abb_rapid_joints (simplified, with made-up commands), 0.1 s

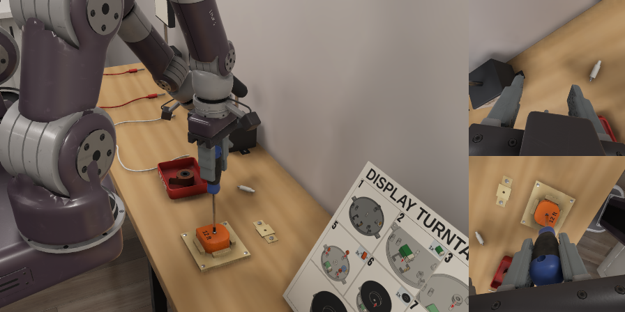R joints -27 18 38 97 -1 28 -87, 379 -31 1056, 0 -1 -100, -91 -41 0, 33. L joints 2 13 93 39 -69 -8 17, 559 173 987, 61 -12 -79, -66 -63 -42, 62. Torso joints 866. Base. Camera -80 -723 1589, 51 69 -52, 81 -58 1
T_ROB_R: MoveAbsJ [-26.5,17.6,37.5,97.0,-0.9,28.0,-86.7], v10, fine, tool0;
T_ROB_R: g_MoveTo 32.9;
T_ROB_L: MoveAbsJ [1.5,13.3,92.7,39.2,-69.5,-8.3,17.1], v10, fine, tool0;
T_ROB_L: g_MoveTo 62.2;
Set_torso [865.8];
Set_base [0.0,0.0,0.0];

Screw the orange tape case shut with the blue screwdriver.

T_ROB_R: MoveAbsJ [-26.4,18.0,37.7,96.8,-0.5,27.9,-57.1], v20, fine, tool0;
T_ROB_R: g_MoveTo 1.4;
T_ROB_L: MoveAbsJ [1.6,13.3,92.7,39.3,-69.5,-8.3,17.1], v10, fine, tool0;
Set_base [-0.1,0.2,0.0];
